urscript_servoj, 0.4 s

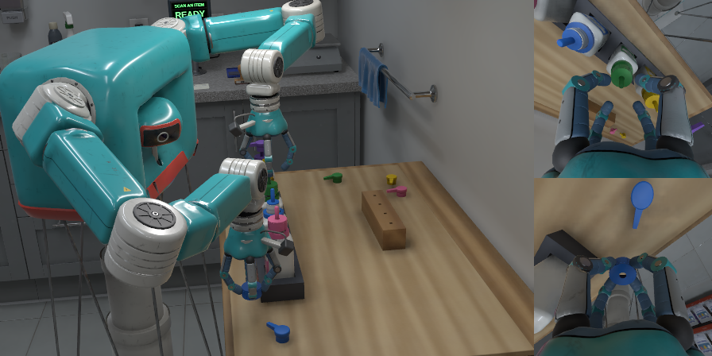R joints 54 52 -69 126 -114 88 65, 327 -195 75, 1 0 -100, -95 -31 -1, 30, tips 0 -22 122, 21 0 122, 0 21 122, -22 0 121. L joints 90 39 -79 125 -88 83 -64, 309 78 204, 2 1 -100, -98 -22 -2, 48, tips 0 31 123, 30 0 123, 0 -31 123, -31 0 124. Torso joints 536. Base. Camera 609 -1228 730, -21 90 -38, 98 21 -5
servoj([0.9382, 0.9138, -1.2124, 2.2054, -1.9878, 1.5354, 1.1259]) # right
rq_move(195) # right
set_thumb([0.000, -0.022, 0.122]) # right
set_index([0.021, 0.000, 0.122]) # right
set_middle([0.000, 0.021, 0.122]) # right
set_ring([-0.022, 0.000, 0.121]) # right
servoj([1.5769, 0.6857, -1.3776, 2.1773, -1.5433, 1.4511, -1.1200]) # left
rq_move(158) # left
set_thumb([0.000, 0.031, 0.123]) # left
set_index([0.030, 0.000, 0.123]) # left
set_middle([0.000, -0.031, 0.123]) # left
set_ring([-0.031, 0.000, 0.124]) # left
set_torso([0.536])
set_base([0.000, 0.000, 0.0000])

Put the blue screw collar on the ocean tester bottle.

servoj([1.0882, 0.8970, -1.1176, 2.3098, -1.7883, 1.6517, 1.0782]) # right
rq_move(225) # right
set_thumb([0.000, -0.008, 0.115]) # right
set_index([0.000, 0.000, 0.111]) # right
set_middle([0.000, 0.001, 0.111]) # right
set_ring([-0.001, 0.000, 0.111]) # right
servoj([1.5580, 0.9658, -1.3071, 2.2491, -1.4371, 1.4891, -1.1302]) # left
set_index([0.031, 0.000, 0.123]) # left
set_base([0.000, 0.000, -0.0002])
